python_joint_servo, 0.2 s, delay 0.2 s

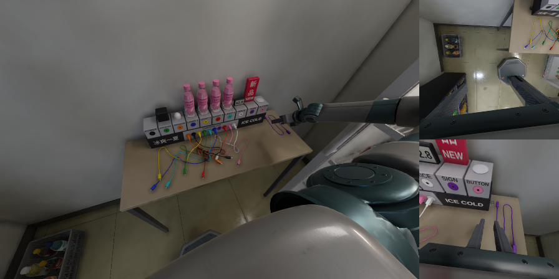R joints 44 95 -79 101 51 -19 48, 516 -695 94, 65 -11 -76, -17 -99 0, 27. L joints -4 122 21 105 -50 100 -154, 404 476 506, -12 -4 -99, 3 -100 3, 128. Torso joints 813. Base. Head -27 50. Camera 121 -35 684, 58 -29 -76, -45 -89 0
right.servo_j([0.771, 1.654, -1.384, 1.757, 0.882, -0.326, 0.835])
right.gripper.move(0.027)
left.servo_j([-0.068, 2.135, 0.360, 1.833, -0.874, 1.749, -2.692])
left.gripper.move(0.128)
torso.move(0.813)
base.move(0.000, 0.000, 0.000)
head.move(-0.465, 0.867)

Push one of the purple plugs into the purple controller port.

right.servo_j([0.822, 1.438, -1.329, 1.378, 1.377, -0.334, 0.261])
left.servo_j([-0.065, 2.134, 0.360, 1.834, -0.874, 1.751, -2.692])
